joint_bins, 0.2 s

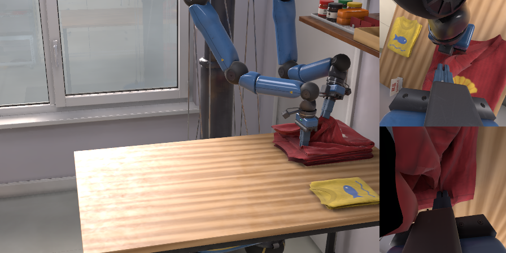R joints -34 28 65 0 -93 -49, 513 76 62, -1 0 -100, 99 -13 -1, 2. L joints 8 6 111 30 -101 -91, 514 164 173, 28 -45 -85, -95 -2 -31, 4. Torso joints 765. Base. Camera 2070 -1130 944, -84 38 -39, 41 91 1

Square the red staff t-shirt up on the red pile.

128 129 126 130 126 136 0 128 128 128 128 128 128 0 128 128 128 128
